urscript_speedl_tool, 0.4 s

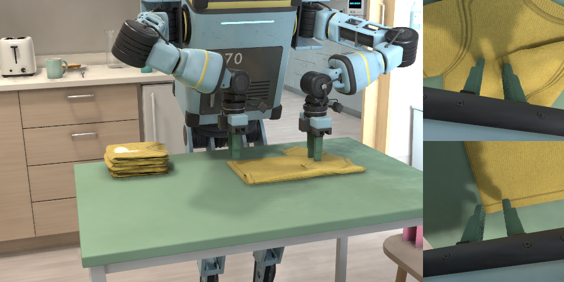R 55 435 1468, -1 100 -2, 28 -2 -96, 28. L 289 448 1470, 1 100 0, 28 0 -96, 28. Base. Camera 469, -1 26 97, 100 2 0

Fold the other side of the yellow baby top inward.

speedl(in_tool([0.000, 0.000, 0.000, 0.00, 0.00, 0.00]), a=5) # right
rq_move(189) # right
speedl(in_tool([0.010, -0.102, -0.020, 0.00, 0.00, 0.00]), a=5) # left
rq_move(189) # left
set_base([0.000, 0.000, 0.000])
